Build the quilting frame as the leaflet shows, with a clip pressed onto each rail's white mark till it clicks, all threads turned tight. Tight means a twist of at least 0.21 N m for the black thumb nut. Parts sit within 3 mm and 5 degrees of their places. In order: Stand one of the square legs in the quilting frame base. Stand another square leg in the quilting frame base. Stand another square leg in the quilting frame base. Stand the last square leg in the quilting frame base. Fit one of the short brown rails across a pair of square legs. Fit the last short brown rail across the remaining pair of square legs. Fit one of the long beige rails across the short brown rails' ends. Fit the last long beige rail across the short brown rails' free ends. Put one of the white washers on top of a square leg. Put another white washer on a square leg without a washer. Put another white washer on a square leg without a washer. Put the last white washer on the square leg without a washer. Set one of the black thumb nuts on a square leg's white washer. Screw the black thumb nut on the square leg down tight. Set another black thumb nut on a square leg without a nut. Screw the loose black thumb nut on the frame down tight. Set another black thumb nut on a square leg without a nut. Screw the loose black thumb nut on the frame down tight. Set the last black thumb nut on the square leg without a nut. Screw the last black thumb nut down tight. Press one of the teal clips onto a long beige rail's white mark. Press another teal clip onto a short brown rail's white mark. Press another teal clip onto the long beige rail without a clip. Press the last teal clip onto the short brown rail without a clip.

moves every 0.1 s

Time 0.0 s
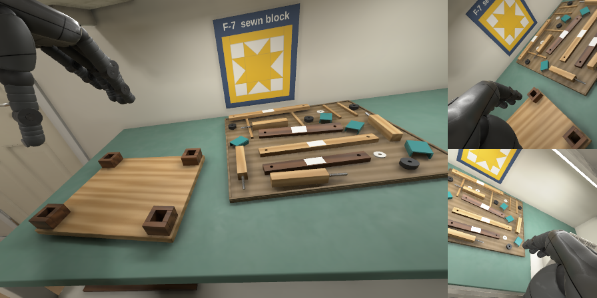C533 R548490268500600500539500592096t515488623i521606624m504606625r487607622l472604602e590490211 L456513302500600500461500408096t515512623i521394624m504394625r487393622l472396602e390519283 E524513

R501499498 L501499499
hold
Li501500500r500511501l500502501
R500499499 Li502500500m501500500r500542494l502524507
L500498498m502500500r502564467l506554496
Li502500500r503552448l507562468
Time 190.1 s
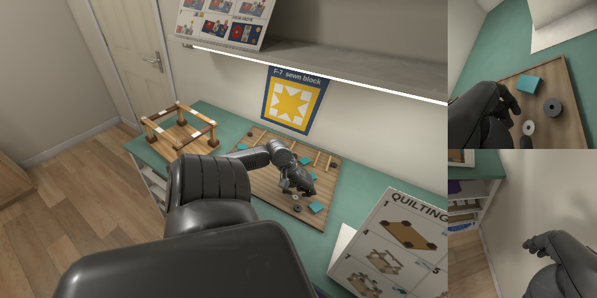C544 R587603149474597500597526501096t515488623i521606624m504606625r487607622l472604602e520560093 L568650341500600500402500520019t517477606i517429608m507457574r490460566l479461559e470611337 E579544

L502512500
L501510501
L501505501
hold
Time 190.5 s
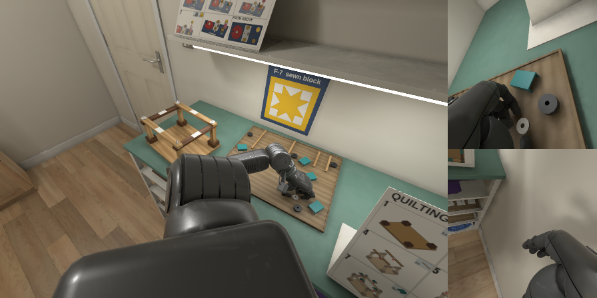C544 R587603149474597500597526501096t515488623i521606624m504606625r487607622l472604602e521560093 L568653342500600500402500520019t517477606i517429608m507457574r490460566l479461559e470612335 E579544

hold
Lt500495500i500505500
hold
hold
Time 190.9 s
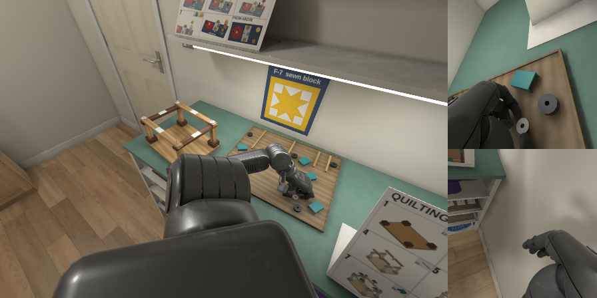C544 R587603149474597500597526501096t515488623i521606624m504606625r487607622l472604602e521560093 L568653342500600500402500520013t517473606i517433607m507457574r490460566l479461559e470612335 E579544

Lt501498500i501504501
Li501504501
Lt500499500i500504501
Lt500497500i500505500
Lt500496500i500505500
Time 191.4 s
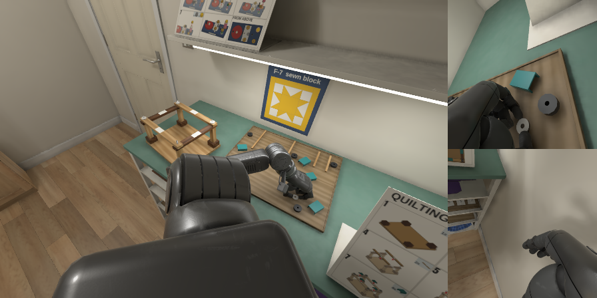C544 R587603149475597500597525501096t515488623i521606624m504606625r487607622l472604602e520560093 L568653342500600500402500520008t517471606i518438608m507457574r490460566l479461559e470612336 E579544

Lt500498500i500502500
Lt500499499i500502499r500500499
L500502501t501497498i501504498m500500497r500500497l501499498
hold
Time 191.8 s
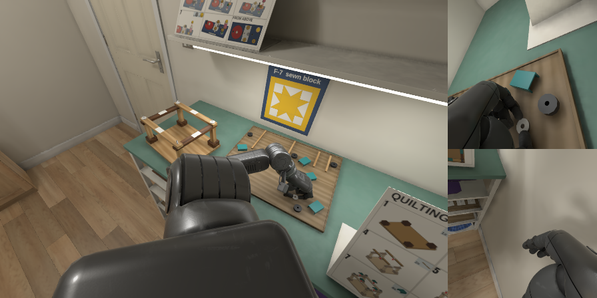C544 R587603149474597500597526501096t515488623i521606624m504606625r487607622l472604602e521560093 L568653342500600501402500520008t517470607i518438608m507457573r490460565l479461559e470612336 E579544

L500500501t501496498m500500497r500500497l501500497
L500496500t500496498m500500497r500500497l500500497
L501492500m500500497r500500497
L501490500i501505498m500500497r500500497l500500498
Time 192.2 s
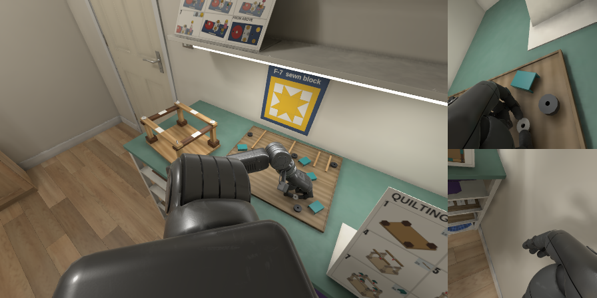C544 R587603149474597500597526501096t515488623i521606624m504606625r487607622l472604602e521560093 L568652341500600501402500520007t518470607i518438608m507456569r490460561l479461555e470612336 E579544

L501487501500500499500m500500497r500500497l500499498
L501484501
L499476502499499498500
L496466504499498497500i500505498m500499498r500499499l500499499
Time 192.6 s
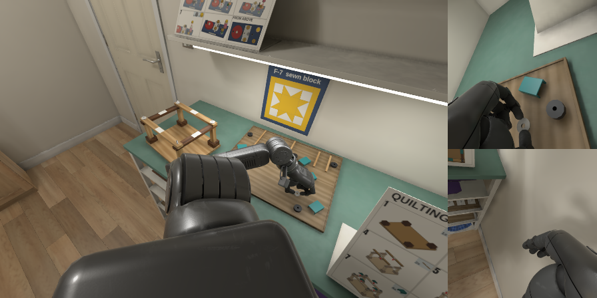C544 R587603149474597500597526501096t515488623i521606624m504606625r487607622l472604602e520560093 L568645342502600500402502519007t518470607i518438608m507456566r490460559l479460553e469610337 E579544

L491458510499497496500e492492504
L485453516499496496500e489491503
L478454521499495496500r499499499e484491500
L472457524500495496500e481492497
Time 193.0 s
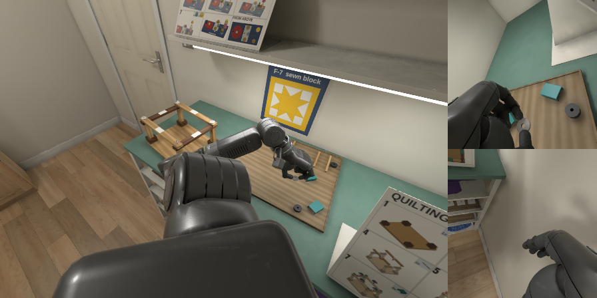C544 R587603149474597500597526501096t515488623i521606624m504606625r487607622l472604602e520560093 L564629346507600499401507515008t518469607i518438608m507455564r490459558l478459552e464606338 E579544

L466462526500495496500
L462468527499494497500
L458473528499494497500
L455477527499494498500
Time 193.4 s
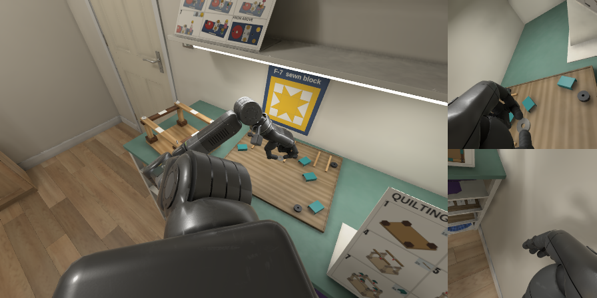C544 R587603149474597500597526501096t515488623i521606624m504606625r487607622l472604602e521560093 L547613358514599500401514506008t518469607i518438608m507455564r490458557l478459552e456605334 E579544

L452480526500494498500
L450483524500493499500
L449487522500493500500
L448490521500493501500
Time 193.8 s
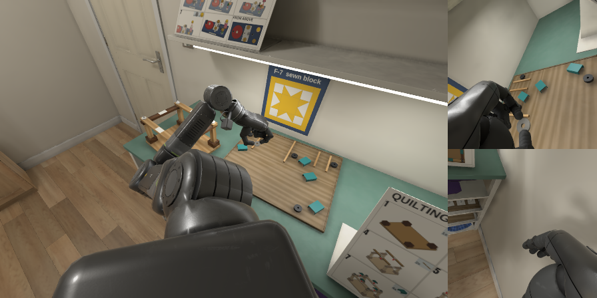C544 R587603149474597500597525501096t515488623i521606624m504606625r487607622l472604602e521560093 L530607367516599501401516498008t518469607i518438608m507455564r490458557l478459552e449605327 E579544

L448493520500494501500
L446495518499493502500
L445497516499493503500
L444498514499494504500
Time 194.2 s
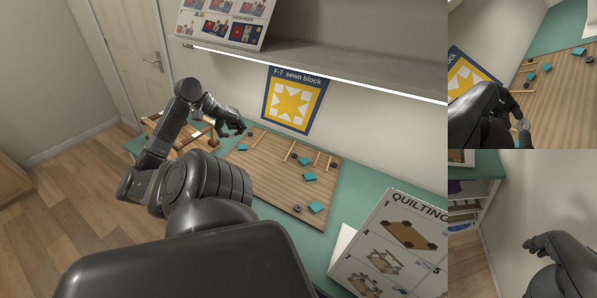C544 R587603149474597500597526501096t515488623i521606624m504606625r487607622l472604602e521560093 L505604375514599502402515487008t518469607i518438608m507455564r490458557l478459552e442603321 E579544

L444500512500494504500
L445502510499494504500
L445505508499494505500
L445506506499495505500
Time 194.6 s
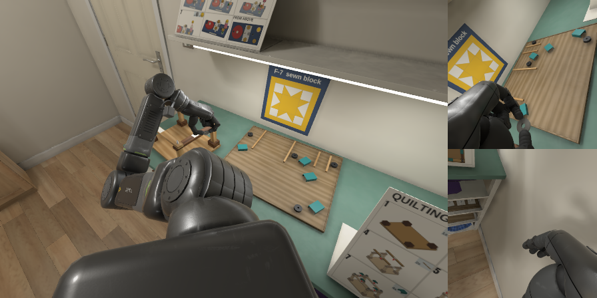C544 R588603149474597500597526501096t515488623i521606624m504606625r487607622l472604602e521560093 L482604380509600502403510479008t518469607i518438608m507455564r490458557l478459552e436600316 E579544

L446509504499495505500
L448512502499495505500
L457515501499496505500
L469517500499498505500
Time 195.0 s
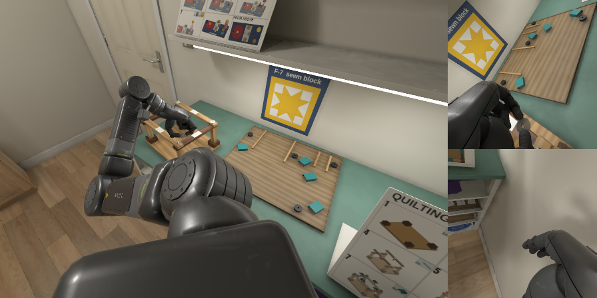C544 R588603149475597500597525501096t515488623i521606624m504606625r487607622l472604602e522560093 L461609381503600501404504473008t518469607i518438608m507455564r490458557l478459552e431597310 E579544

L483514499499499504500
L494507500
hold
hold
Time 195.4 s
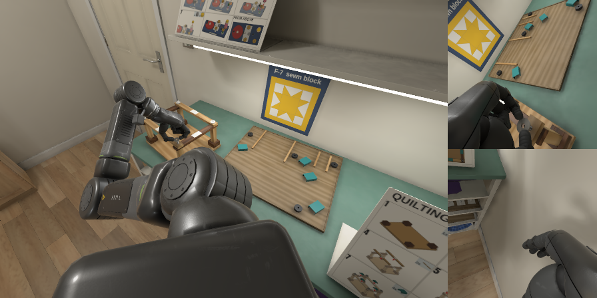C544 R588603149474597500597526501096t515488623i521606624m504606625r487607622l472604602e522560093 L456613381500600501404500472008t518469607i518438608m507455564r490458557l478459552e431597309 E579544

hold
hold
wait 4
L501500500498499499500
L501501500497499498500
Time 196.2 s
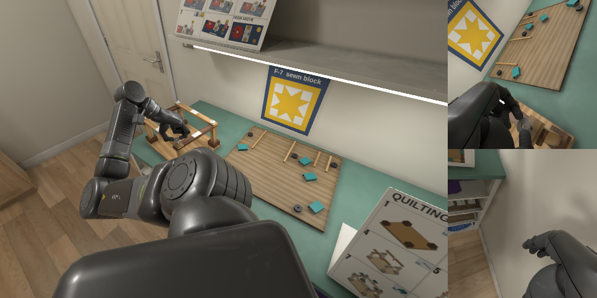C544 R588603149474597500597526501096t515488623i521606624m504606625r487607622l472604602e522560093 L456613381501600499404500471008t518469607i518438608m507455564r490458557l478459552e431597309 E579544

L501504500
L501506500
hold
L501501500
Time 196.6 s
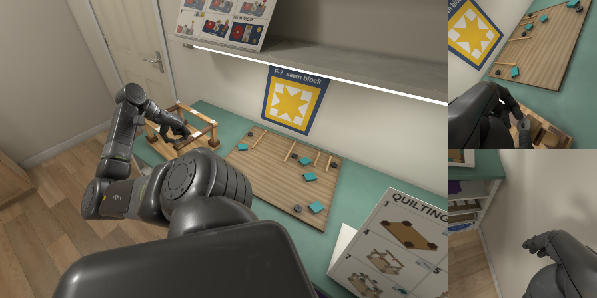C544 R588603149474597500597525501096t515488623i521606624m504606625r487607622l472604602e522560093 L456615381502600498404501471008t518469607i518438608m507455564r490458557l478459552e431598309 E579544

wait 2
L501502500499500499500
L501505501
L501506501498500499500
L501505501t499497498r500499500
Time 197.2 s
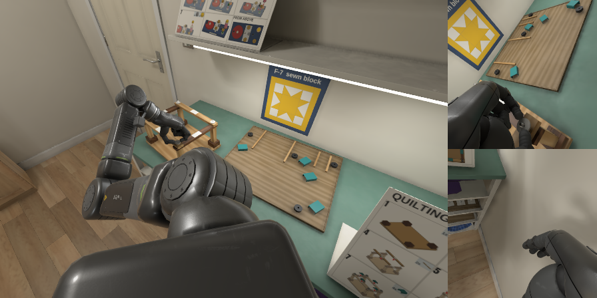C544 R588603149474597500597526501096t515488623i521606624m504606625r487607622l472604602e522560093 L456617381503600496404502471008t518469607i518438608m507455564r490458557l478459552e431598309 E579544

hold
L501500500
hold
hold
Lt500499499i501503499
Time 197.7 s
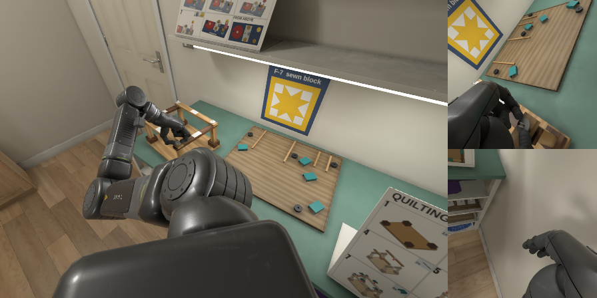C544 R588603149474597500597526501096t515488623i521606624m504606625r487607622l472604602e522560093 L456618381503600496404502471008t517469607i518438608m507455564r490458558l478459552e432598309 E579544

Lt501500500i500501500
Lt500501500i500499500
Lt500502500i500498500
Lt499503500i499497500
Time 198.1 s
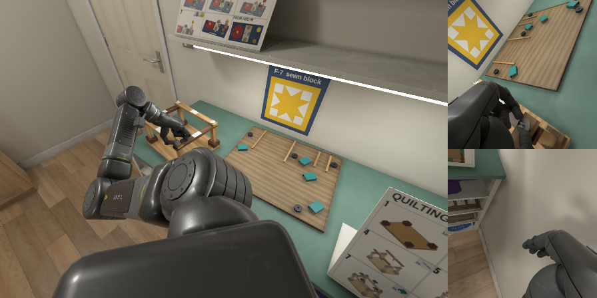C544 R588603149474597500597526501096t515488623i521606624m504606625r487607622l472604602e522560093 L456618381503600496404502471008t518470607i518438608m507455564r490458558l478459552e432598309 E579544

Lt499506501i499494500m500501503r500500502l500500502
Lt499506501i499493500m500501506r500502503l501502503
Lt500504500m500501507r500501503l501502503
Lt500502499m500500506l500501502
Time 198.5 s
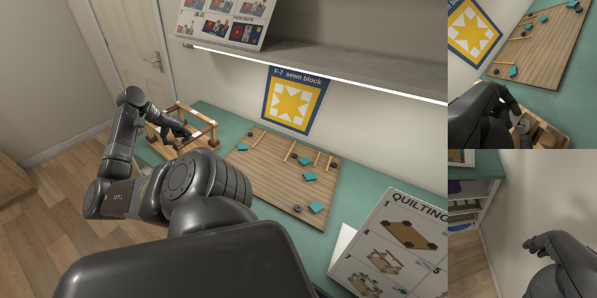C544 R588603149474597500597526501096t515488623i521606624m504606625r487607622l472604602e522560093 L456618381503600496404502471017t517476607i517431608m507457569r490459560l478460555e432598309 E579544

Lr500500502l500500502
L501494500m500500502r500500502
L501485500r500500502l501500502
L508474499500500499500m500500501r500500502
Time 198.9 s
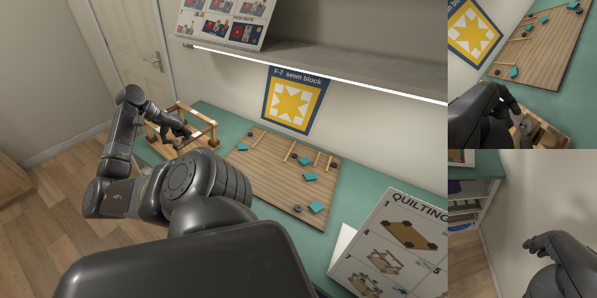C544 R588603149475597500597525501096t515488623i521606624m504606625r487607622l472604602e522560093 L456616381503600496404502471019t517477606i517429608m507457573r490459562l478461557e431597310 E579544

L519468496500499499500r500500502l500500502
L533468493r500500502l500500502
L544474491501498499500
L552480490501498498500r500501501
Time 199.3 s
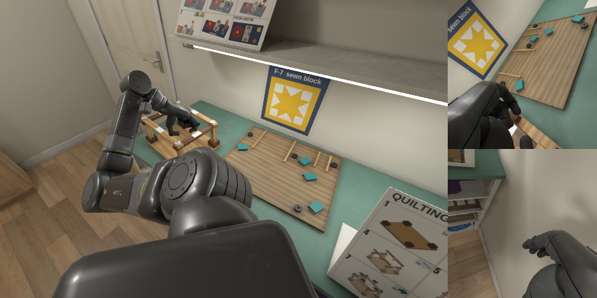C544 R588603149475597500597525501096t515488623i521606624m504606625r487607622l472604602e522560093 L468603378504600497405503470019t517477606i517429608m507457574r490459565l478461559e431596312 E579544

L555485489500497498500r500501501
L556488489500497498500
L556491489501497498500
L557493489501497498500
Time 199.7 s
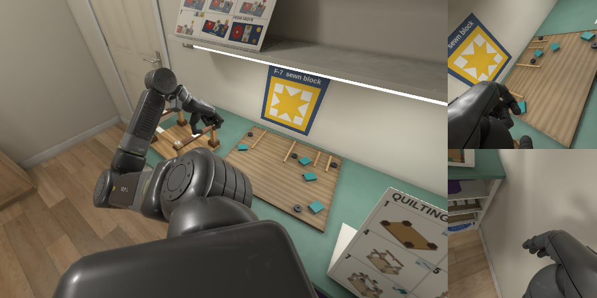C544 R588603149474597500597526501096t515488623i521606624m504606625r487607622l472604602e521560093 L490598374506600498406505466019t517477606i517429608m507457574r490460566l478461560e435598316 E579544

L558495488501498498500
L556497489501498498500
L554499489501498498500
L546504491
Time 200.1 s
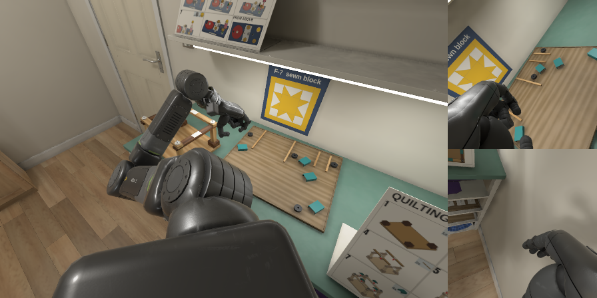C544 R588603149474597500597526501096t515488623i521606624m504606625r487607622l472604602e521560093 L512597369509600499407508463019t517477606i517429608m507457574r490460566l478461560e440599324 E579544

L535509493500499499500
L521510496500499499500
hold
hold
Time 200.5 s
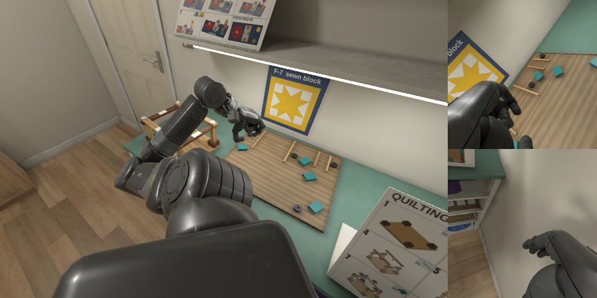C544 R587603149474597500597526501096t515488623i521606624m504606625r487607622l472604602e521560093 L522600367509600500408509462019t517477606i517429608m507457574r490460566l478461560e442600326 E579544

hold
hold
L502500500
L503501500
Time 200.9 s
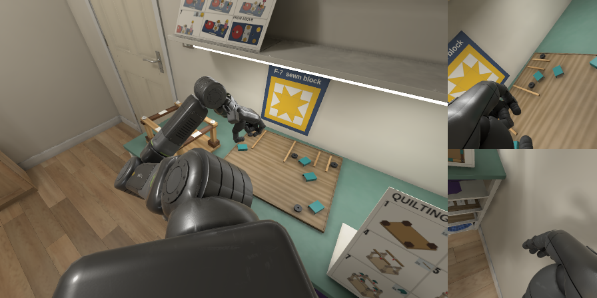C544 R587603149475597500597525501096t515488623i521606624m504606625r487607622l472604602e521560093 L522600367510600500408509462019t517477606i517429608m507457574r490460566l478461560e442600326 E579544

L507502500499499500500e506504502
L513504499498499500500e510506505
L520506498497498500500e513506508
L527508497497498500500e516506510
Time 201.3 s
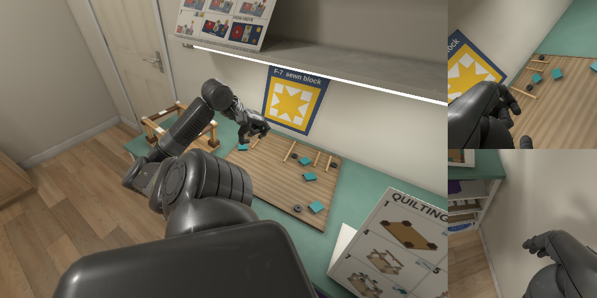C544 R588603149475597500597525501096t515488623i521606624m504606625r487607622l472604602e521560093 L528602366510599497409508460019t517477606i517429608m507457574r490460566l478461560e446602328 E579544

L532509495497498500500e520507512
L537510493497497501500e524507515
L541509492497497501500e527507517
L545507491498496500500e530505518
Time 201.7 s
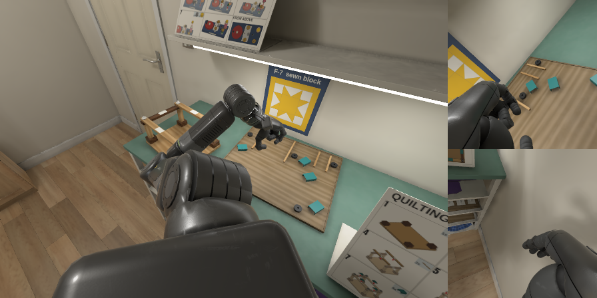C544 R587603149474597500597526501096t515488623i521606624m504606625r487607622l472604602e521560093 L543607363509599493410505456019t517477606i517429608m507457574r490460566l478461560e455604334 E579544

L547505490499496500500e532503519
L547503488501495500500e532501519
L546501488502495499500e532498518
L544498488503494498500e532496518
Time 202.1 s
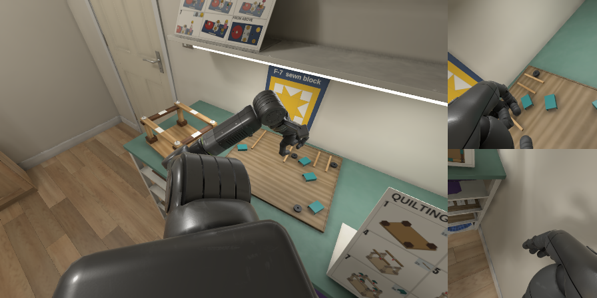C544 R587603149475597500597525501096t515488623i521606624m504606625r487607622l472604602e521560093 L561608358510599494413506450019t517477606i517429608m507457574r490460566l478461560e469605342 E579544

L542496489505494498500e530493518
L538495490506494498500
L534493491506494497500
L530493493506493496500
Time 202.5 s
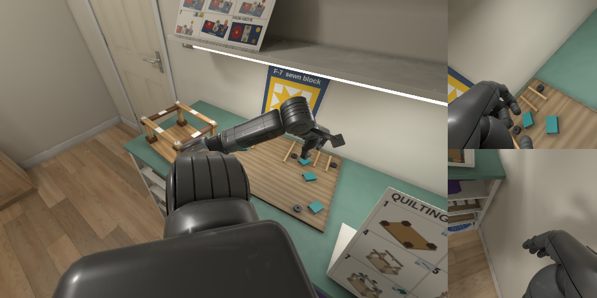C544 R587603149475597500597525501096t515488623i521606624m504606625r487607622l472604602e520560093 L576606354513599503419512443019t517477606i517429608m507457574r490460566l478461560e481600350 E579544

L527492494507494495500e520488512
L523492496507495495500e516487511
L518493497506496495500e513487509
L514494499505496496500e511490507
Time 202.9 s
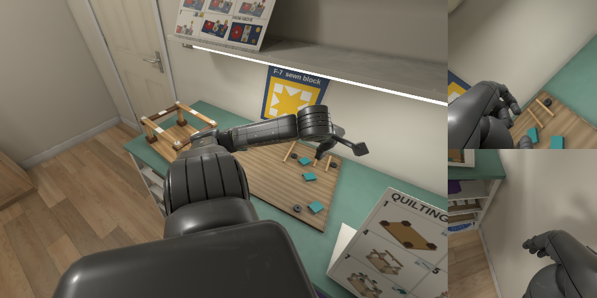C544 R587603149474597500597526501096t515488623i521606624m504606625r487607622l472604602e520560093 L583603353518598512423522439019t517477606i517429608m507457574r490460566l478461560e488596354 E579544

L511495499504497497500e508491506
L508495500503497497500e506494504
L505497500e503497502
hold
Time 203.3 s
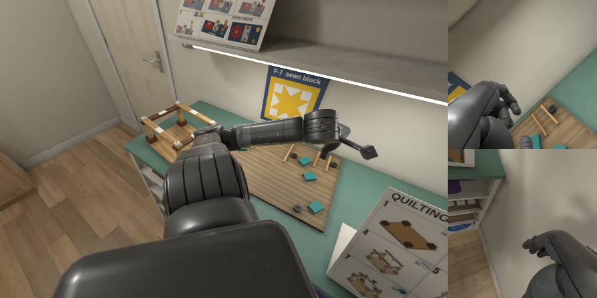C544 R587603149474597500597526501096t515488623i521606624m504606625r487607622l472604602e520560093 L587601353521596517427527438019t517477606i517429608m507457574r490460566l478461560e491593356 E579544

hold
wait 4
L500501500501500500500
hold
hold
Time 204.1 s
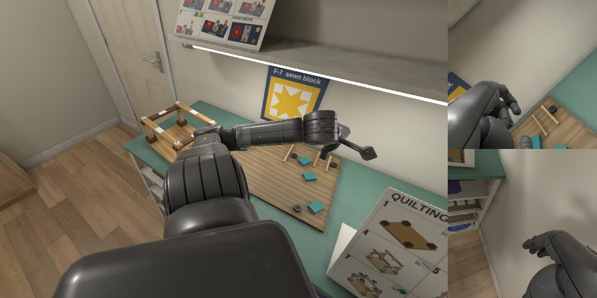C544 R587603149474597500597526501096t515488623i521606624m504606625r487607622l472604602e520560093 L587601353521596518427528438019t517477606i517429608m507457574r490460566l478461560e491593356 E579544

hold
hold
B499502503
B497505507
B495507510
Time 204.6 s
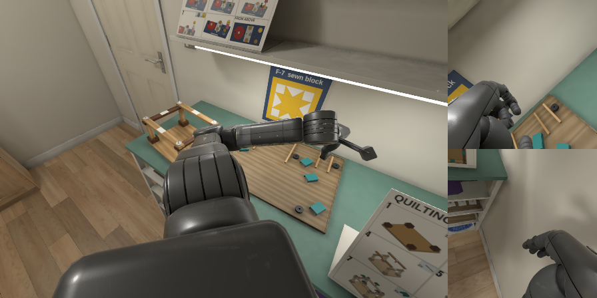C544 R587604149474597500597526501096t515488623i521606624m504606625r487607622l472604602e520560093 L587601353521596518427528438019t517477606i517429608m507457574r490460566l478461560e491593356 E579544

B495507511
B496506509
B497503506
hold
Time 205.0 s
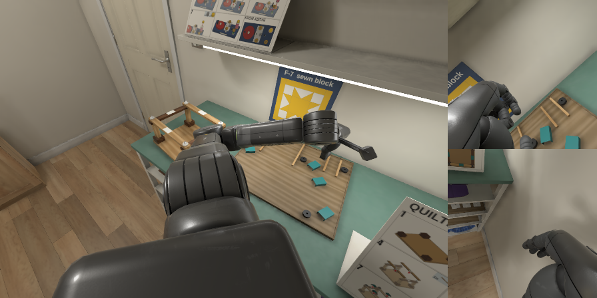C544 R587603149475597500597525501096t515488623i521606624m504606625r487607622l472604602e521560092 L587602353521596518427528438019t517477606i517429608m507457574r490460566l478461560e491593355 E579544

hold
B500501500
B500501501
B499501502
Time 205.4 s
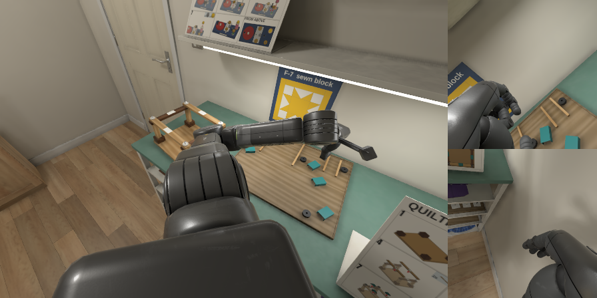C544 R587603149474597500597526501096t515488623i521606624m504606625r487607622l472604602e520560093 L587601353521596518427528438019t517477606i517429608m507457574r490460566l478461560e491593356 E579544

B499502503
B498502503
B498502503
B498502503
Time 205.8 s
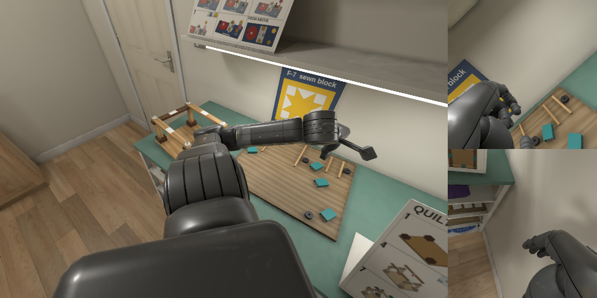C544 R587603149474597500597526501096t515488623i521606624m504606625r487607622l472604602e520560093 L587601353521596518427528438019t517477606i517429608m507457574r490460566l478461560e491593356 E579544

L501499500 B499503504
B498503505
B498503505
B497504505
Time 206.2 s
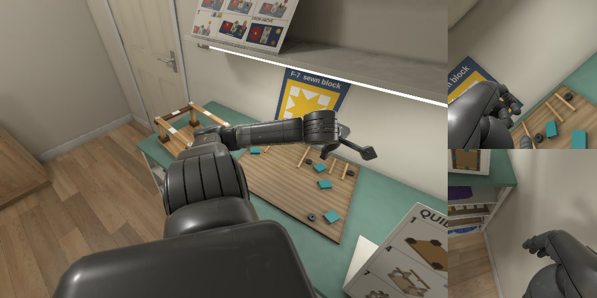C544 R587603149474597500597526501096t515488623i521606624m504606625r487607622l472604602e520560093 L587601353521596518427528438019t517477606i517429608m507457574r490460566l478461560e491593356 E579544

B497504505
B497504506
B498504506
B497504507
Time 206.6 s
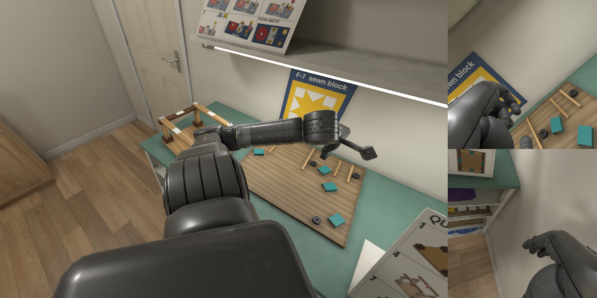C544 R587603149475597500597525501096t515488623i521606624m504606625r487607622l472604602e521560093 L587601353521596518427528438019t517477606i517429608m507457574r490460566l478461560e491593356 E579544

B497504507
B497504507
B497505507
B496505507
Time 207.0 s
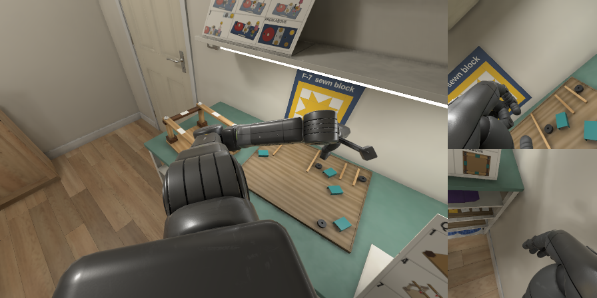C544 R587603149474597500597526501096t515488623i521606624m504606625r487607622l472604602e520560093 L587601353521596518427528438019t517477606i517429608m507457574r490460566l478461560e491593356 E579544

B496505507
B497505507
B497505507
B497504507
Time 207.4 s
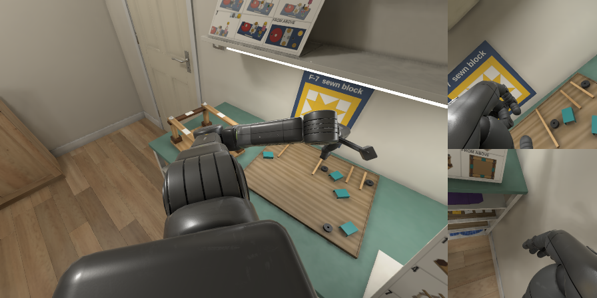C544 R587603149474597500597526501096t515488623i521606624m504606625r487607622l472604602e520560093 L587601353521596518427528438019t517477606i517429608m507457574r490460566l478461560e491593356 E579544

B496504507
B497505507
B497505507
B497504507
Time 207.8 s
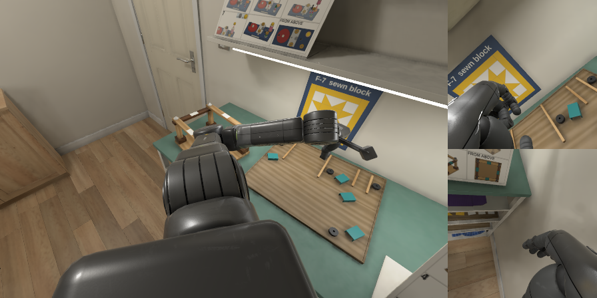C544 R587603149474597500597526501096t515488623i521606624m504606625r487607622l472604602e520560093 L587601353521596518427528438019t517477606i517429608m507457574r490460566l478461560e491593356 E579544

B496504507
B497504507
B497504506
B497504506
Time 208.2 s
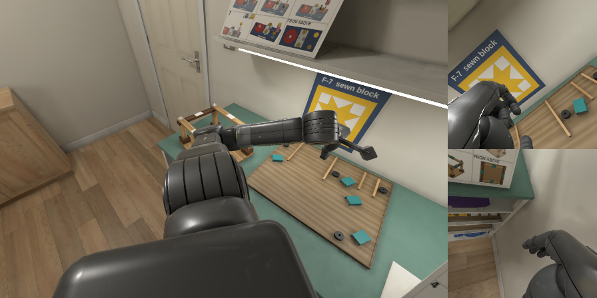C544 R587603149474597500597526501096t515488623i521606624m504606625r487607622l472604602e520560093 L587601353521596518427528438019t517477606i517429608m507457574r490460566l478461560e491593356 E579544

B497504506
B498504505
B498503505
B498503504
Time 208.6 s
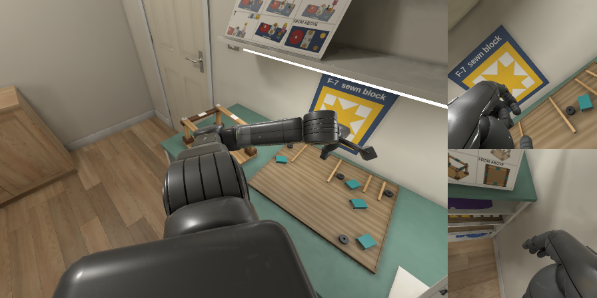C544 R587603149474597500597526501096t515488623i521606624m504606625r487607622l472604602e520560093 L587601353521596518427528438019t517477606i517429608m507457574r490460566l478461560e491593356 E579544

B498503504
B498503504
B498502504
B499502503
